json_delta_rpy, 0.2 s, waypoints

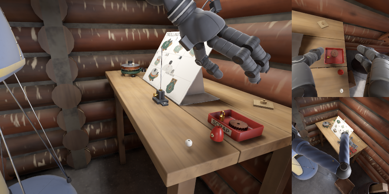R 752 -520 1001, 67 -28 -69, -14 -96 25, 99, tips 0 -62 177, 15 60 178, -15 60 178. Base. Camera 404 -792 1083, 36 86 -36, 92 -38 0

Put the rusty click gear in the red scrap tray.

{"done": true}
